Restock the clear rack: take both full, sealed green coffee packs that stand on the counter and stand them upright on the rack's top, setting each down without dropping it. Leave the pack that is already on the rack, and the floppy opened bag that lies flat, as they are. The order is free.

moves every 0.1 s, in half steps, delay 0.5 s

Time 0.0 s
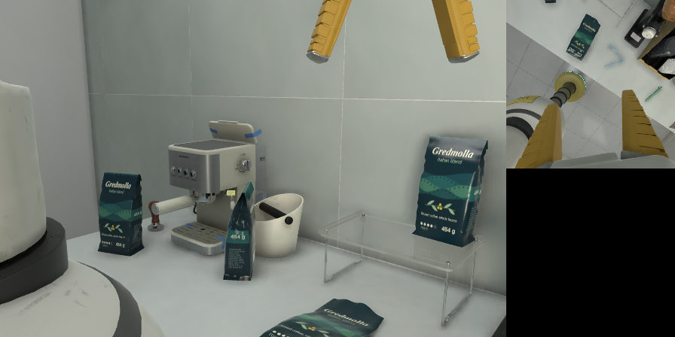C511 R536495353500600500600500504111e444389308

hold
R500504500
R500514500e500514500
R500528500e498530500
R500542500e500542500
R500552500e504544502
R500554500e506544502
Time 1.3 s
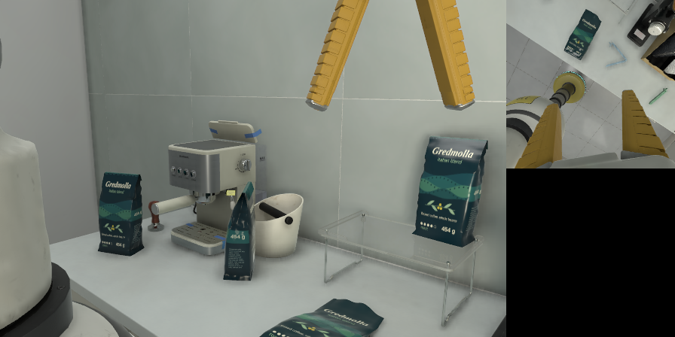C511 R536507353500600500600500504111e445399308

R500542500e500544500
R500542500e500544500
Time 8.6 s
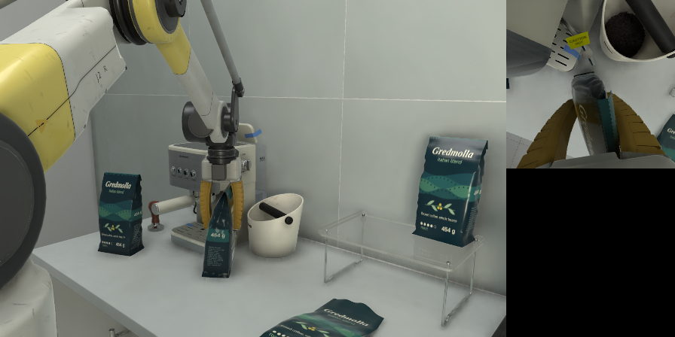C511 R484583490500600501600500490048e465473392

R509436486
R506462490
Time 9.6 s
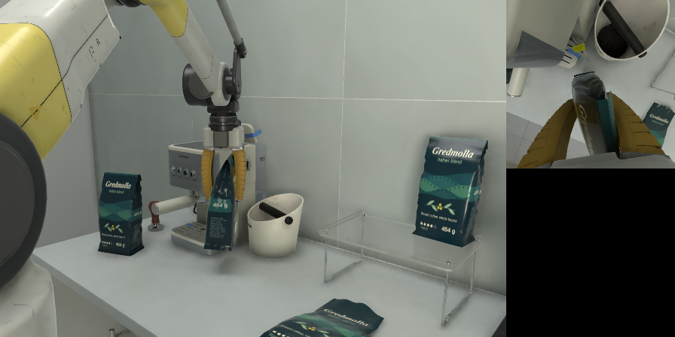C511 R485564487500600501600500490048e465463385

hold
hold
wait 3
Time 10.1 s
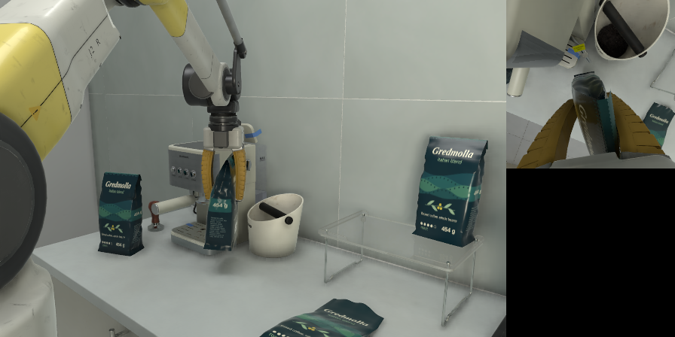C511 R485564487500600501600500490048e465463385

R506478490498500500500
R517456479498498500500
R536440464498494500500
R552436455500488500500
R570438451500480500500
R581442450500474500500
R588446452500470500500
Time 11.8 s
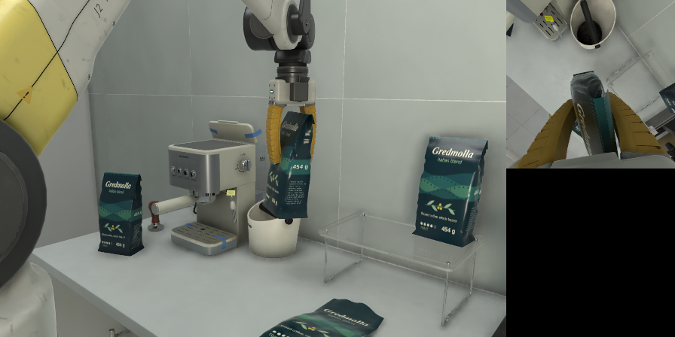C511 R524538466499600500595501531048e477449368

R602508467500472498500
R602520465500476498500
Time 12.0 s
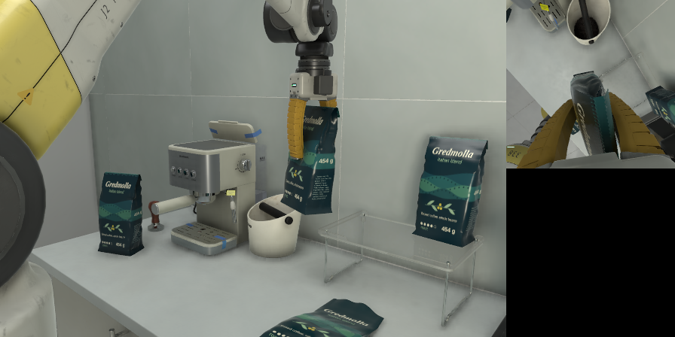C511 R535535462500600500591500542048e481450367

R596528467500480498500
R582536470500488498500
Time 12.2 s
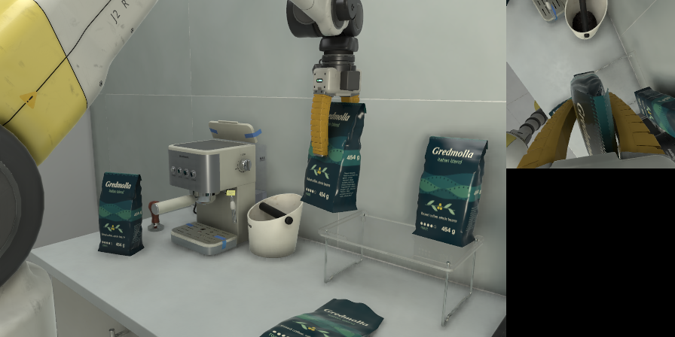C511 R546533459499600500585501552048e486452367

R563540477500494498500
R543540484
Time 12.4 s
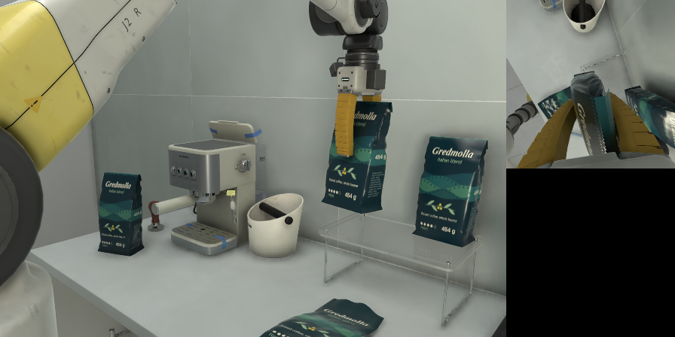C511 R557533456499600499579501561048e491456367

R529536489
R516534493
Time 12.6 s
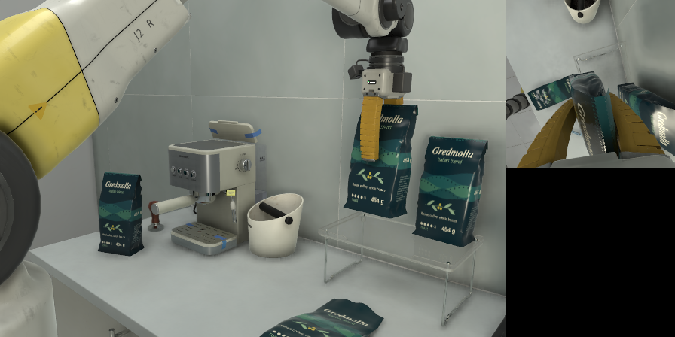C511 R567535452499600499573501568048e497460368

R508528494
R502514498
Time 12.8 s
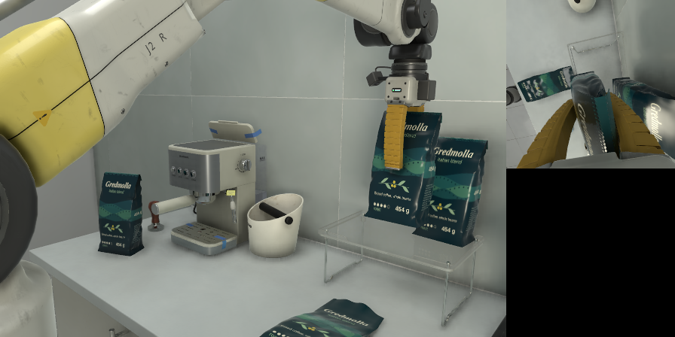C511 R576539449499600499570501572048e502465368

hold
hold
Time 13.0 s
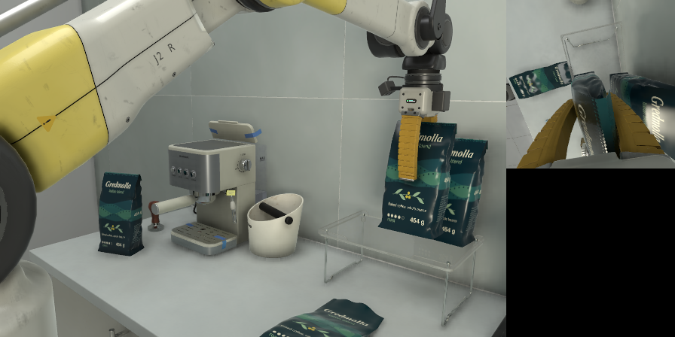C511 R581544447500600500569501572048e505468368

R498498500
hold
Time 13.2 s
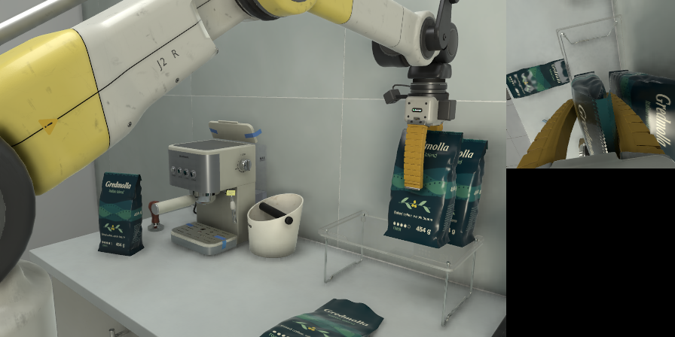C511 R583548447500600500569500572048e506470368

R500500500
R500502500
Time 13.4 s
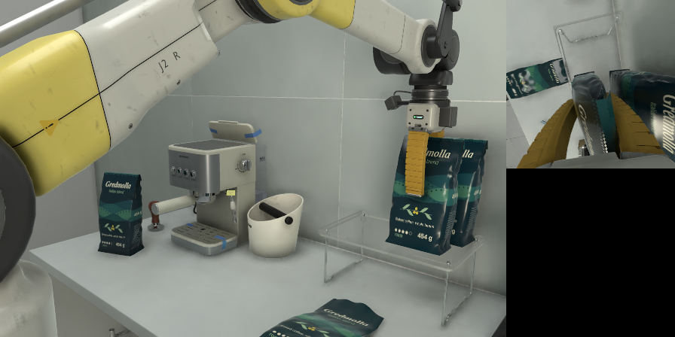C511 R584550446500600500569500572048e506470368

R500508500
R498508500502500500500
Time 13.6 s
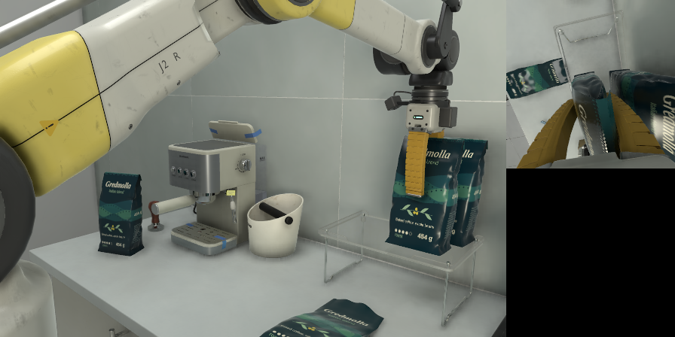C511 R584550446500600499569500572048e506470368

R498508500
R498508498
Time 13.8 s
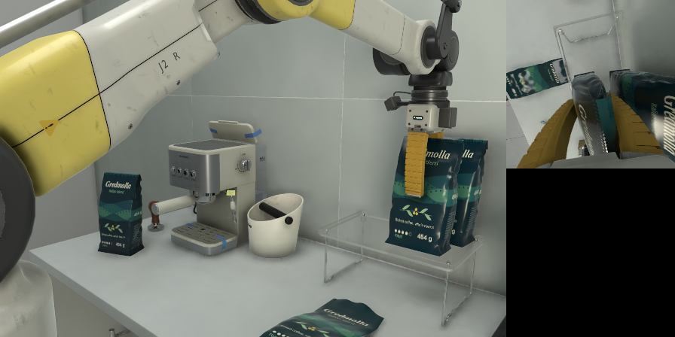C511 R584550446500600499569500572048e506470368

R500512500
R500498500
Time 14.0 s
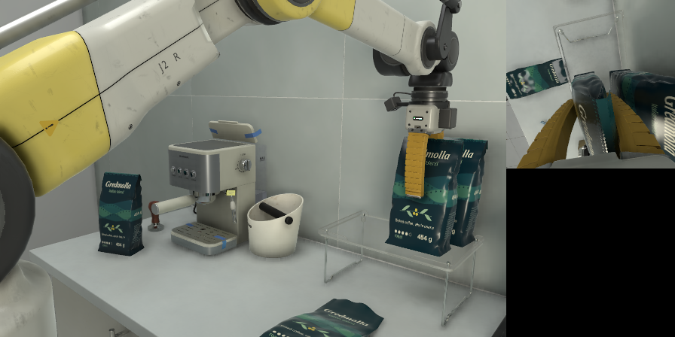C511 R584551446500600499569500572048e506471368

hold
hold
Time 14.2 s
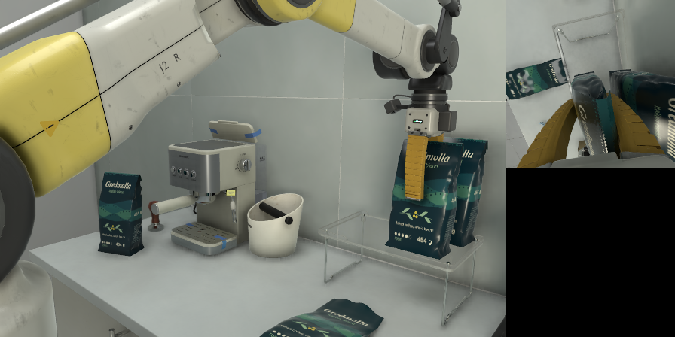C511 R584552447500600500569500572048e506471368

hold
hold
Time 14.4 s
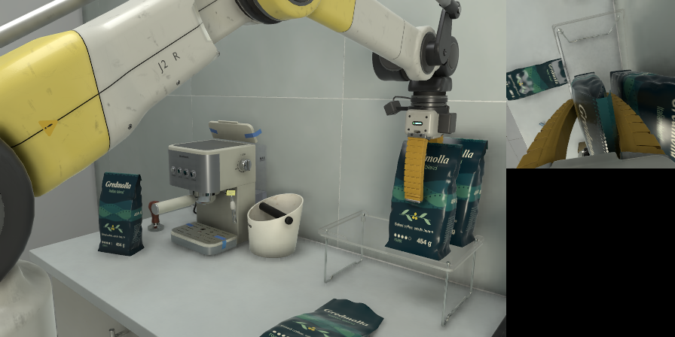C511 R584553446500600500569500572047e506470368

hold
hold
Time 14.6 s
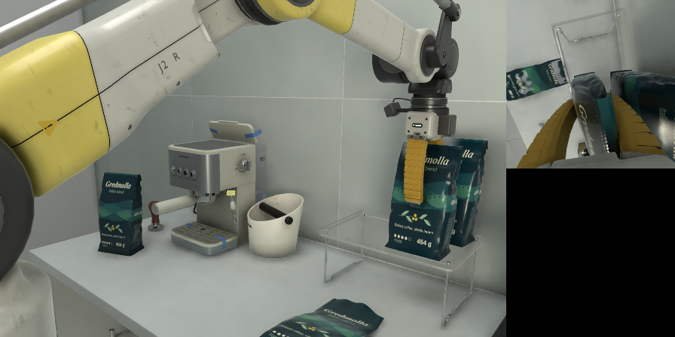C511 R584553446500600500569500572047e506470368

R500500500500500500533
R500502500
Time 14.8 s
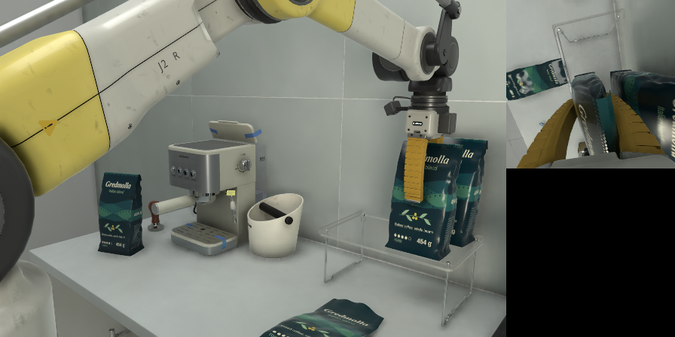C511 R584553446500600500569500572047e506470368

hold
hold
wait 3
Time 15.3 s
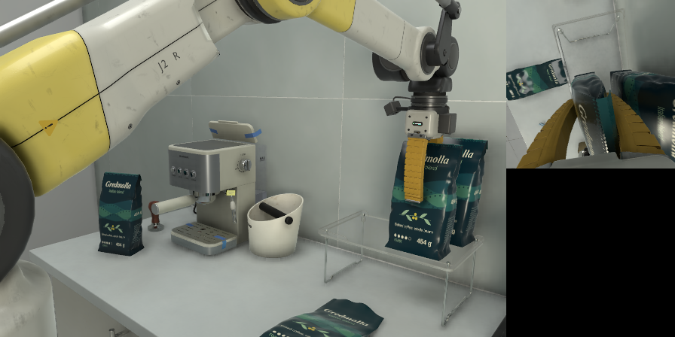C511 R584553446500600500569500572047e506470368

hold
hold
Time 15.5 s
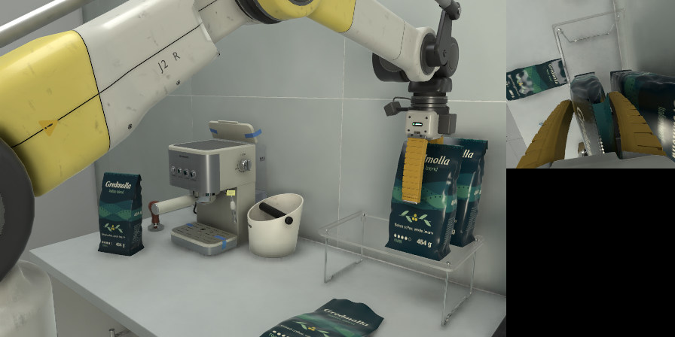C511 R584553446500600500569500572080e506470368

R500480500
R500456500
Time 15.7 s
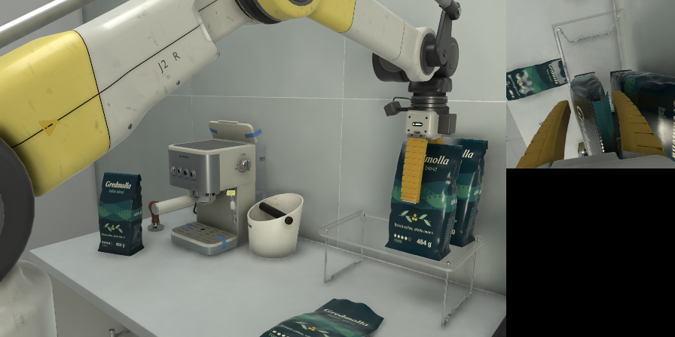C511 R584553446500600500569500572081e506470368

R500428500
R500410500
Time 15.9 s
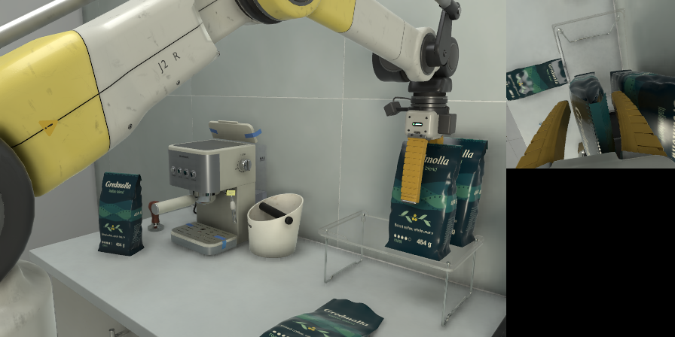C511 R584553446500600500569500572081e506470368

R492396504
R480394509500500500503
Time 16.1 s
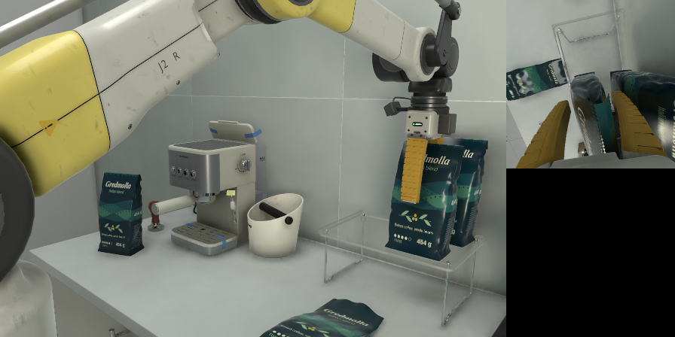C511 R584553446500600500569500572081e506470368

R453408522
R428428535500500500512
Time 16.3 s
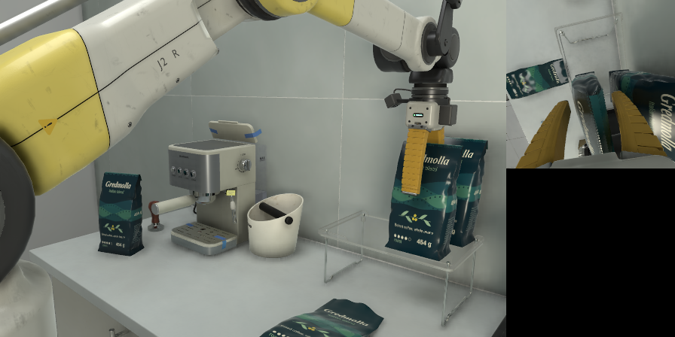C511 R584547446500600500569500572081e506469368

R406450541
R396468545500500500514
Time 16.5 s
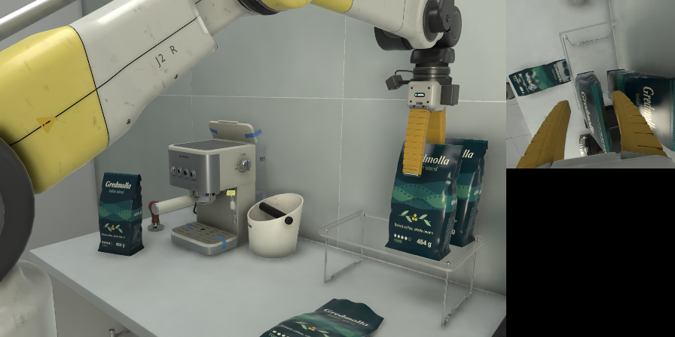C511 R584537446500600500569500572081e505468367

R394484545
R394492547
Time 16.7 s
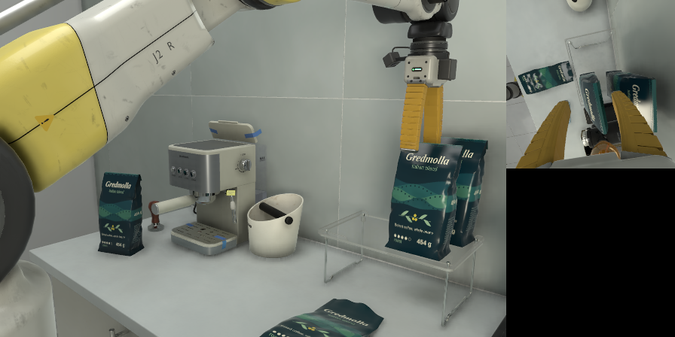C511 R581527448500600500569500572081e504467367

R394500545
R392504543
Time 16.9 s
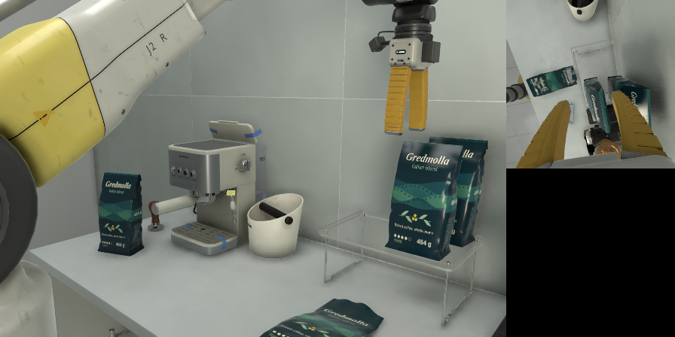C511 R573520451500600500569500572084e501464368

R390508543
R392508541
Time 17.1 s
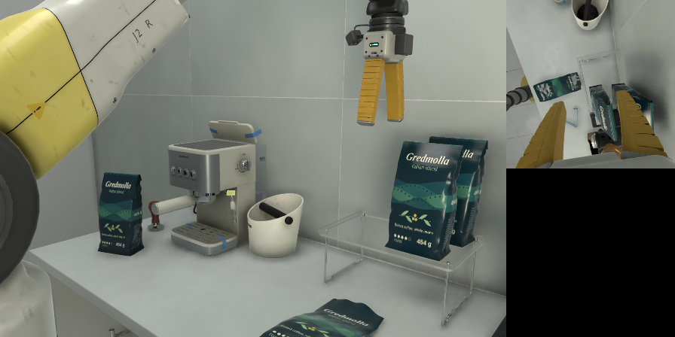C511 R562517456500600500569500572095e495459368

R392512541506494504500
R392512541512488507500
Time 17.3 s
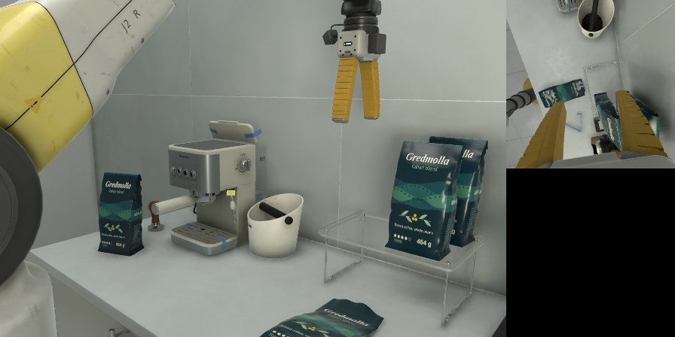C511 R551517461500600500569500572095e490455368

R392512537517482513500
R392512537519478519500
